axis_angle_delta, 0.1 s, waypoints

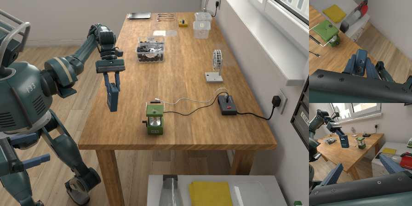R 401 -37 212, 6 96 -27, 100 -6 2, 110. L 296 318 204, 48 -32 -81, -33 -93 17, 30. Camera 1038 -123 761, -60 53 -60, 69 73 -3

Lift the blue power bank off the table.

right position: 0.0 0.0 0.1
left position: -0.2 -2.0 0.4; rotation: -0.12 0.05 -0.99 5.0; gripper: 0.0
